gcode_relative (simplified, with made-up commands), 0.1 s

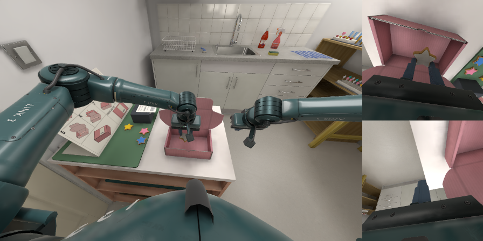R 497 -203 146, 50 -1 -87, 0 100 -1, 0. L 478 24 106, 24 1 -97, 0 100 1, 32. Base. Head 6 43. Camera 111 8 534, 72 7 -69, 10 -100 0

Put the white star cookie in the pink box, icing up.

T2 G91 G1 X-0.5 Y-14.1 Z-12.6 A0.1 B0.1 C0.0 S30.9
